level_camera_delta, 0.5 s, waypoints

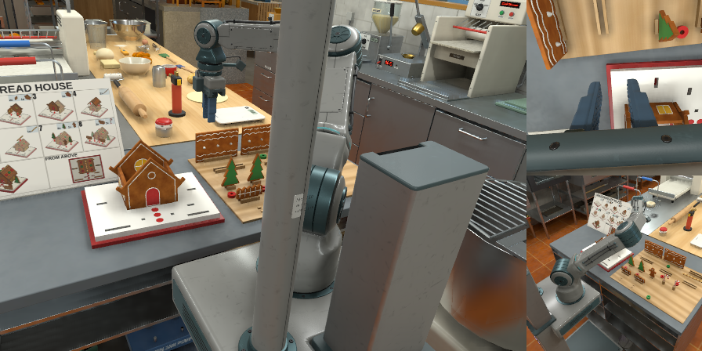R -124 400 1118, -1 100 -1, 48 0 -88, 26. Base. Camera 603, 4 46 89, 100 -8 0

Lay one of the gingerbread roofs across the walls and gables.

R608539665501497500500 B500500500
